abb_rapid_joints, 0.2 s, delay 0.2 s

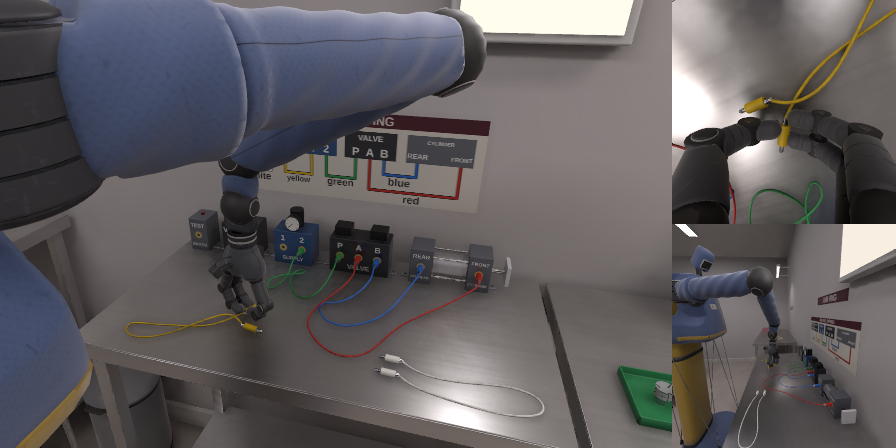R joints 93 32 -122 116 -61 -10 108, 612 -134 18, -1 0 -100, 46 89 0, 6, tips 0 -14 158, 15 13 160, -15 15 160. Torso joints 873. Base. Camera -143 -530 636, 88 23 -43, 25 -97 1
MoveAbsJ [93.3,31.5,-122.1,115.8,-61.1,-9.8,108.5], vmax, fine, tool0;
g_MoveTo 5.9;
Set_thumb [0.0,-14.4,157.7];
Set_index [15.2,13.2,160.1];
Set_middle [-15.2,14.9,160.0];
Set_torso [873.4];
Set_base [0.0,0.0,0.0];

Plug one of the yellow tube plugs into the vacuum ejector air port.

MoveAbsJ [94.9,32.0,-120.9,117.1,-62.6,-8.3,109.4], vmax, fine, tool0;
g_MoveTo 0.0;
Set_thumb [0.0,-6.4,153.8];
Set_index [15.2,6.2,156.1];
Set_middle [-15.2,5.9,156.0];
Set_base [0.1,0.0,0.0];
